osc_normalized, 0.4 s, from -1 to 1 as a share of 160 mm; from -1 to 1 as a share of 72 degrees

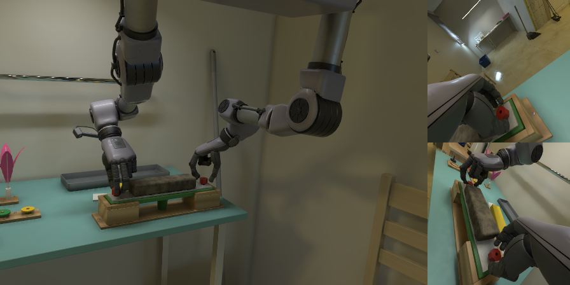R 413 -141 97, 8 1 -100, 74 66 6, 32, tips 15 23 125, 23 71 126, 5 70 125, -11 40 66, -27 38 59. L 416 140 95, -6 -6 -100, 100 6 -7, 32, tips 15 -23 124, 23 -70 125, 5 -70 125, -11 -41 66, -27 -38 59. Base. Camera -504 426 431, 82 -53 -20, -53 -84 7

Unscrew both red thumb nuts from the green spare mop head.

[-0.003, 0.004, -0.021, 0.003, -0.005, -0.039, 0.33, 0.000, 0.000, 0.000, 0.000, 0.000, 0.000, 0.000, 0.000, 0.000, 0.000, 0.000, 0.000, 0.000, 0.000, 0.000, -0.001, 0.000, -0.023, 0.000, -0.001, -0.039, 0.34, 0.000, 0.000, 0.000, 0.000, 0.000, 0.000, 0.000, 0.000, 0.000, 0.000, 0.000, 0.000, 0.000, 0.000, 0.000, 0.000, 0.000, 0.000]
